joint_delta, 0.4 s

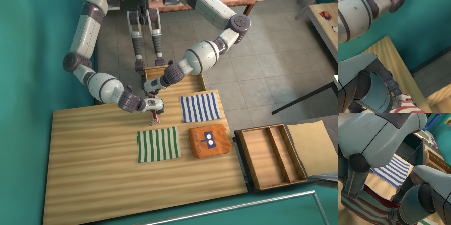R joints 95 29 -60 85 91 -77 -43, 776 -9 930, 0 0 -100, 0 100 0, 0, tips 21 45 155, 31 64 155, 5 63 155. L joints 115 40 -91 105 104 -54 -32, 665 -7 942, 0 0 -100, 0 100 0, 0, tips 21 -46 154, 30 -64 154, 6 -61 155. Torso joints 416. Base. Camera 1107 -4 1814, -32 8 -94, 16 99 3

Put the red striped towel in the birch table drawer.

R483532506560499502525500t502522493i499487495m501494497 L502506496548472512551500t502483494i499508496m501505497 B500500500
